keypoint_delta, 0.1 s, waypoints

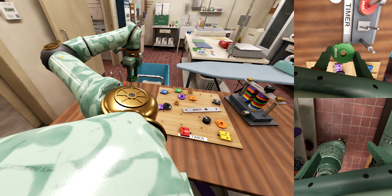R 389 301 -323, 0 100 0, 12 0 -99, 110. L -77 289 549, -6 100 3, 43 0 90, 50. Base. Head 83 38. Camera 476, 0 62 78, 100 0 0

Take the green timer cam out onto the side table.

R500500500 L514524481510500491516500498 B500500500 E495500
